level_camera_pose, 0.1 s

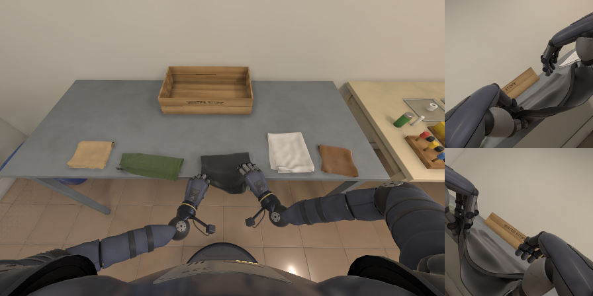R 81 677 333, -36 67 65, -32 -74 59, 50, tips 15 13 125, 21 78 125, 4 78 125, -12 78 122, -27 81 109. L -60 687 306, 23 72 65, -23 69 -68, 0, tips 15 -38 126, 22 -53 126, 3 -52 127, -13 -47 122, -28 -49 110. Base. Head 0 55. Camera 706, 0 82 57, 100 0 0
R520669333464567565468426559050t500500500i500500500m500500500r500500500l500500500 L485672326523572565477569432000t500500500i500500500m500500500r500500500l500500500 B500500500 E500500

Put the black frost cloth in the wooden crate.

R520669333466567566469426559045t500504500i500498500m500499500r500494500l500494500 Lt502473490i498515495m501510495r500499500l500499500
